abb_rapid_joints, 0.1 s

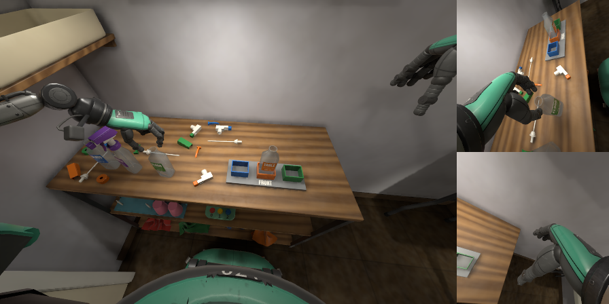R joints 72 79 -40 117 71 -89 42, 477 -351 355, 0 0 -100, 98 -18 0, 96, tips 15 -12 123, 21 106 124, 4 106 125, -13 107 122, -28 104 102. L joints 59 90 -60 117 109 -52 -39, 420 300 174, 0 0 -100, -56 83 0, 40, tips 15 -19 124, 24 -75 125, 7 -75 125, -10 -40 66, -22 -39 60. Torso joints 257. Base. Camera 128 9 543, 62 8 -78, 11 -99 -1
T_ROB_R: MoveAbsJ [72.3,78.6,-40.0,116.5,71.3,-88.9,41.8], vmax, fine, tool0;
T_ROB_R: g_MoveTo 96.0;
T_ROB_R: Set_thumb [15.0,-12.0,123.1];
T_ROB_R: Set_index [21.1,105.6,124.2];
T_ROB_R: Set_middle [4.0,106.3,125.3];
T_ROB_R: Set_ring [-12.5,106.7,121.6];
T_ROB_R: Set_little [-28.1,104.4,102.2];
T_ROB_L: MoveAbsJ [58.6,90.4,-60.3,116.6,108.8,-51.5,-38.9], vmax, fine, tool0;
T_ROB_L: g_MoveTo 40.2;
T_ROB_L: Set_thumb [15.2,-19.5,124.1];
T_ROB_L: Set_index [24.1,-74.7,125.4];
T_ROB_L: Set_middle [6.6,-74.6,125.4];
T_ROB_L: Set_ring [-10.1,-40.3,65.8];
T_ROB_L: Set_little [-21.7,-39.4,59.6];
Set_torso [256.5];
Set_base [0.0,0.0,0.0];

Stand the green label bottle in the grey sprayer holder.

T_ROB_R: Set_thumb [14.9,-12.0,123.1];
T_ROB_L: MoveAbsJ [57.5,90.0,-61.1,116.1,108.2,-50.0,-39.6], vmax, fine, tool0;
T_ROB_L: Set_thumb [15.3,-19.6,124.1];
T_ROB_L: Set_ring [-10.1,-40.4,65.9];
T_ROB_L: Set_little [-21.5,-39.0,59.2];
Set_base [0.0,0.1,0.0];
